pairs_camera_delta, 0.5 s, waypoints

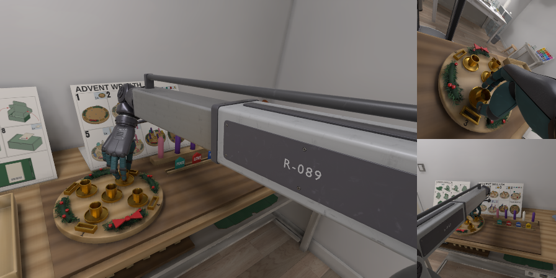R -256 98 717, -11 89 44, -11 43 -90, 35, tips 15 23 122, 24 72 123, 6 73 123, -8 32 78, -18 32 70. Base. Camera 493, 10 -90 -43

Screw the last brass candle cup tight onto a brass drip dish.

position x=+0 y=+0 z=+0 rotation rx=-0.2 ry=+0.2 rz=-0.3 grip=-12 thumb thumb_x=+0 thumb_y=+5 thumb_z=+0 index index_x=+0 index_y=-9 index_z=+0 middle middle_x=+0 middle_y=-9 middle_z=+0 ring ring_x=+0 ring_y=+0 ring_z=-1 little little_x=+0 little_y=+0 little_z=+0 | base forward=+0 left=+0 turn_left=+0.0
